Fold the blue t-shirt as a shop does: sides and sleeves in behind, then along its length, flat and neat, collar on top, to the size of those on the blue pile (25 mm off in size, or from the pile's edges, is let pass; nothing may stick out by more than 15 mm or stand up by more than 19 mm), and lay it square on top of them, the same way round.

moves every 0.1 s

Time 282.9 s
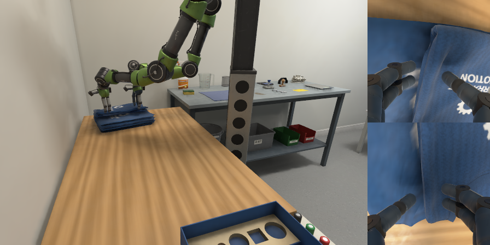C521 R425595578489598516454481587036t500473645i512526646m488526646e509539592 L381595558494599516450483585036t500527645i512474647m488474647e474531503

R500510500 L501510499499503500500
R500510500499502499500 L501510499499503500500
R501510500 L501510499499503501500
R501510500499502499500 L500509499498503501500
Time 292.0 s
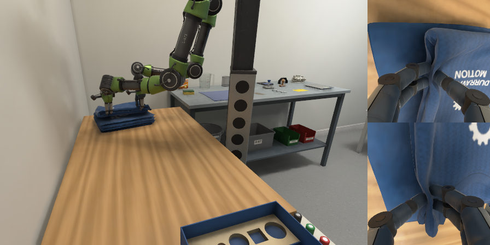C521 R431596569485595528454468583002t500490645i512508647m488509647e515541589 L388596546484594530456466583001t500513646i512495648m488495647e489539494

R498500497500499500500 L499499495500499500500
R498500496 L499499494
R498500496500498500500 L499499493500498500500
R498499495 L499499492
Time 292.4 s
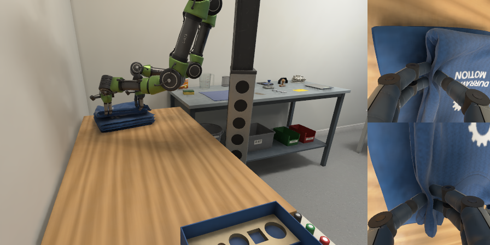C521 R430596567485595527453468583002t500490645i512508647m488509647e514540589 L388596544484594530455466582001t500513646i512495648m488495647e488539493

R498499495 L500499492
R498499494500498501500 L500499492500499501500
R499500494 L501500491500498501500
R500500494 L501500491
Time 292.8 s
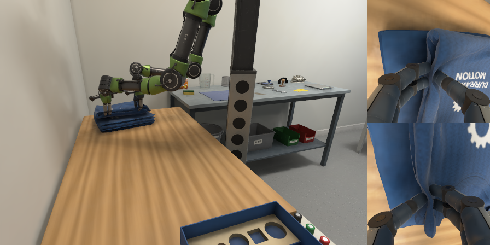C521 R429596566483595527452468582002t500490645i512508647m488509647e513540588 L387596541483594530454466582001t500513646i512495648m488495647e489539492

R500500495499499500500 L502499491500498500500
R501500495499498500500 L503499491
R502500494 L504499491500498500500
R503500494500498500500 L504500491
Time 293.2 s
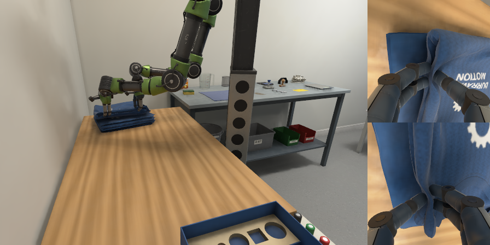C521 R429596564483595526451469581002t500490645i512508647m488509647e513540588 L388596539482594530452466581001t500513646i512495648m488495647e491540492

R503500494 L504500492
R504500495 L505500493500499500500
R504500496500499500500 L505499493500499500500
R504500496 L505499494
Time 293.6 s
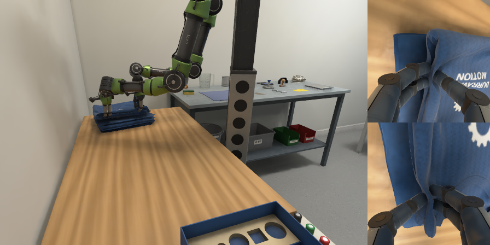C521 R430596562483595526450469581002t500490645i512508647m488509647e513540587 L389596536482594529451466580001t500513646i512495648m488495647e492540491

R503499497500499500500 L504499495500499500500
R502499498500499500500
hold
hold
hold
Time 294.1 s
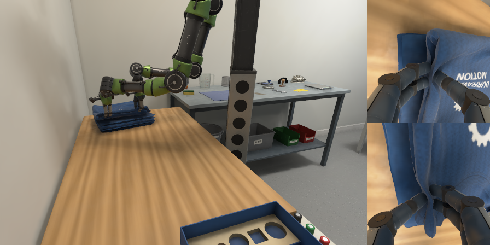C521 R430596562483595526449469580002t500490645i512508647m488509647e514540587 L390596535482594529451466580001t500513646i512495648m488495647e493540490

R502500500 L502499500
R503500500 L503499500
R505500500 L504499500
R506500499500501500500 L505500500
R507500499 L506500501500501500500
